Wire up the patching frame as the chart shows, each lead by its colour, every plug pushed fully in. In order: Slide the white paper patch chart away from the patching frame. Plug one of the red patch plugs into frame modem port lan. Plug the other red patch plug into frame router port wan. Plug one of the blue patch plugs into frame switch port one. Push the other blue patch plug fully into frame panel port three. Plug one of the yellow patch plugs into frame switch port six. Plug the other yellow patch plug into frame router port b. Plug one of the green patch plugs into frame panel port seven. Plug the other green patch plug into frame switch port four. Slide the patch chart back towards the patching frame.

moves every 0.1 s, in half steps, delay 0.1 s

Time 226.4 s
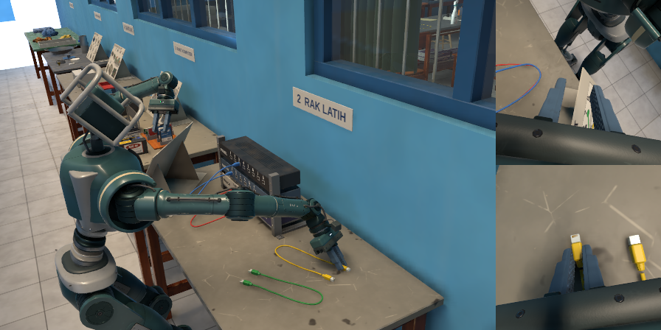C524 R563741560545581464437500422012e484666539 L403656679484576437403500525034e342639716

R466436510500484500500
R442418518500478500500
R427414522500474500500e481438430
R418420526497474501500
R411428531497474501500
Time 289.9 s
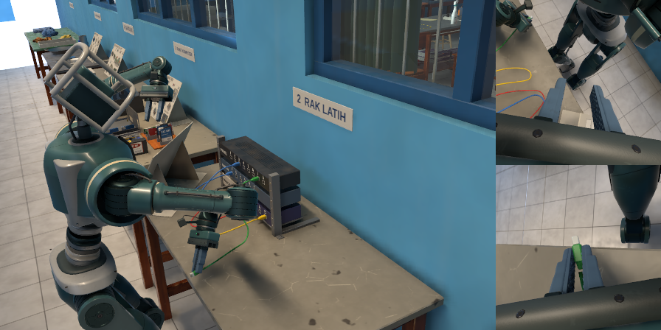C524 R447731548479577439434535567011e485654521 L404636655485576437403500523034e341619691

R541544460494470490500
R521532482497482494500
R507520495499492497500
R503512499
hold
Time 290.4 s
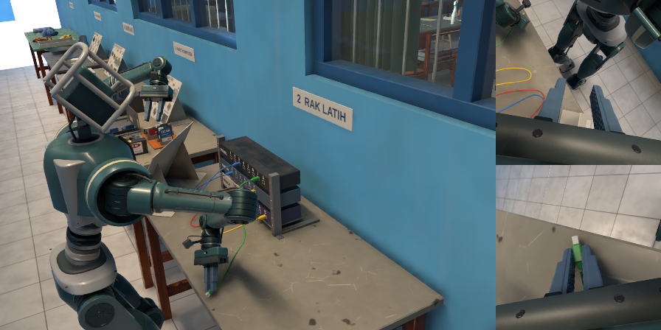C524 R456740538498574433424542549011e485656521 L404636655485576437403500523034e341619691

hold
hold
R500502500500500500510
R500498500504500502500
R500500500511498513500
R495506504521498524500
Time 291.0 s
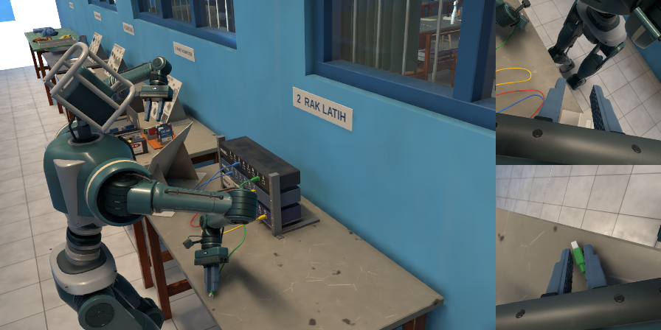C524 R457740538498574433423542548020e485656520 L404636655485576437403500523034e341619691

R496508503525498531500
R497508501526498532500
R497508501526498532500
R499508502523498530500
R500506500515500519500
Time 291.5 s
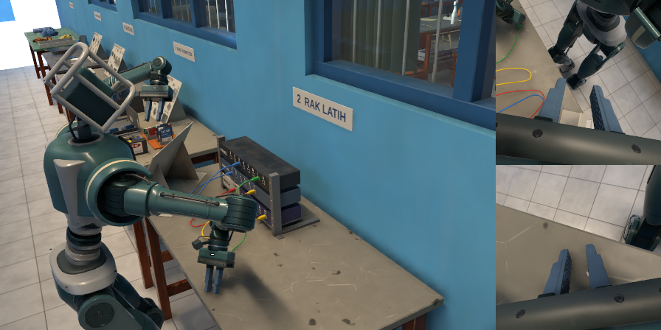C524 R457741538479584449415510552021e484654506 L404636655485576437403500523034e341619691

hold
R500502500
hold
hold
R499486502500496500503
